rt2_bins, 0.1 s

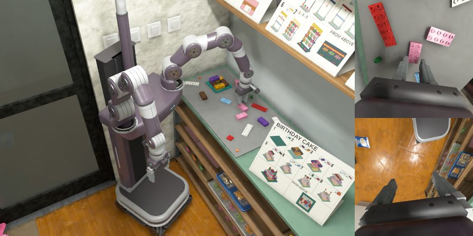R 327 -254 965, 0 0 -100, 0 100 0, 94. L 348 492 884, -1 1 -100, -35 -94 0, 31. Base. Camera 976 -924 2231, -44 56 -70, 79 61 -2

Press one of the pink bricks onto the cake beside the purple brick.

0 128 128 128 128 128 128 0 132 127 126 128 128 128 170 128 128 128
